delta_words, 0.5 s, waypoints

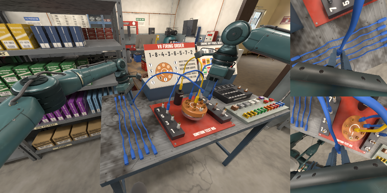R 255 219 361, -6 100 4, 58 0 82, 14. L -79 347 477, 26 96 -8, -30 0 -95, 14. Base. Camera 1342, 0 55 83, 100 0 0

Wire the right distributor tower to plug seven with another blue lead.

R right 91 down 32 away 49 tipaway 16 ccw 10 tipleft 25 close 14 L right 104 up 21 near 2 tipnear 2 ccw 23 tipright 19 close 14 B500500500
